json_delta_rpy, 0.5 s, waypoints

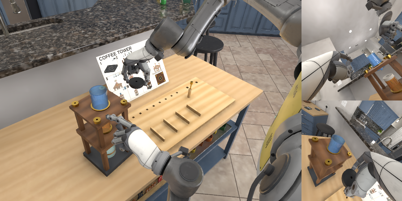R 609 -74 348, -1 0 -100, 94 33 -1, 36, tips 13 13 134, 16 83 135, 7 48 68, -11 47 60. L 496 170 328, 86 6 -50, -50 -3 -87, 0, tips 27 -85 102, 31 -118 131, 5 -44 70, -11 -40 63. Base. Camera 186 463 836, 42 -64 -65, -83 -56 2

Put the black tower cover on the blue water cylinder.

{"right": {"position": {"x": 45.2, "y": 130.9, "z": 92.4}, "rotation": {"roll": 0.2, "pitch": -0.3, "yaw": 15.7}, "grip": 0.20, "thumb": {"thumb_x": 0.0, "thumb_y": 18.0, "thumb_z": -2.0}, "index": {"index_x": 1.6, "index_y": -16.8, "index_z": -2.8}, "middle": {"middle_x": 0.0, "middle_y": -0.2, "middle_z": 0.2}, "ring": {"ring_x": 0.0, "ring_y": -0.6, "ring_z": 0.1}}, "left": {"position": {"x": -0.1, "y": 0.4, "z": 0.2}, "rotation": {"roll": -0.1, "pitch": 0.0, "yaw": -0.1}, "thumb": {"thumb_x": 0.3, "thumb_y": 0.0, "thumb_z": -0.2}, "index": {"index_x": -0.6, "index_y": 0.7, "index_z": 0.7}, "middle": {"middle_x": 0.1, "middle_y": 0.3, "middle_z": -1.1}, "ring": {"ring_x": 0.0, "ring_y": -0.1, "ring_z": 0.4}}, "base": {"forward": -0.1, "left": 0.1, "turn_left": 0.0}}
